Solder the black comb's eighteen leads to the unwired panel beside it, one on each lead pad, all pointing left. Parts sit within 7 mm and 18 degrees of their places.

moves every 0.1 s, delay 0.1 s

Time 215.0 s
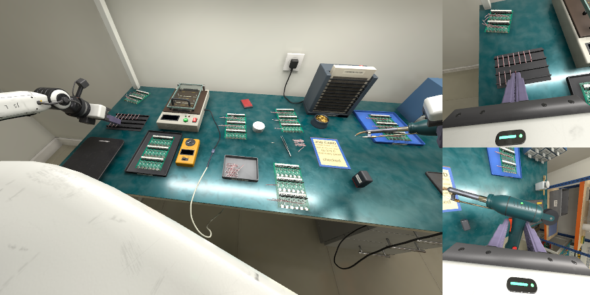C550 R649573319565576503573440467043e615511243 L382622393507582557599500487001e374535286 E527550

R473498493500495500500 L517479492499505500500
R468498492499493500500 L533481486498509500500
R466498492500493500500 L547486480497512501500
R466500492500493500500e502497497 L555494475497514501500e497501492
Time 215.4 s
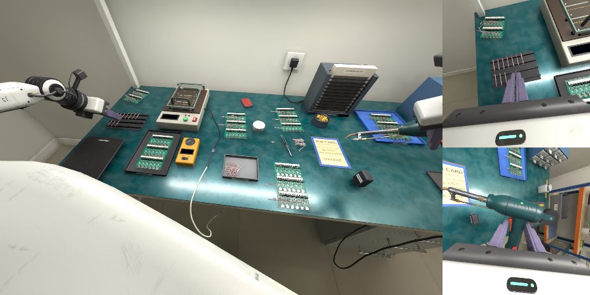C550 R637571316565575509574439473043e616509240 L390612390511583555598500480001e372534282 E527550

R466500492499492501500e501492496 L558498474497515500500e499502496
R465500492499491501500e499491496 L556500474496515500500e501500501
R465499492500491500500e499494497 L554502474496515501500e502500506
R466500492500492500500e498495499 L553501475496515501500e503501509
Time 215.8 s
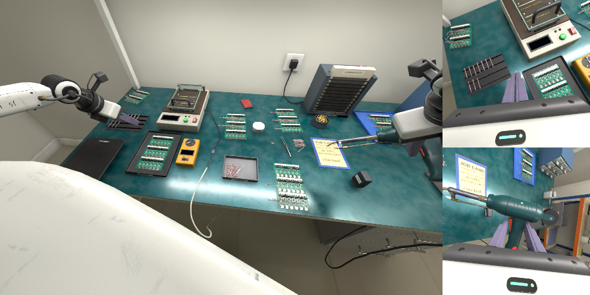C550 R622573313563576517578439482043e617507238 L414612379521586547591500460001e372535280 E527550

R467504492500492500500 L551500476497515502500
R468510493500491500500 L550501476497515502500
R473518494500491500500 L549500477497515501500
R479526496500492501500 L548501477496515501500
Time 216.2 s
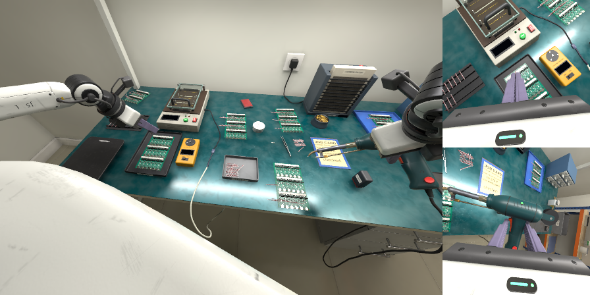C550 R608575309561575526579439493043e616506238 L437612368527588538580501440001e374535285 E527550

R487531498500493501500 L548501477497515502500
R493533499500493500500 L548500477497515502500
R497534500500493500500 L547500477497515503500
R499533501500494500500 L546501478498516503500
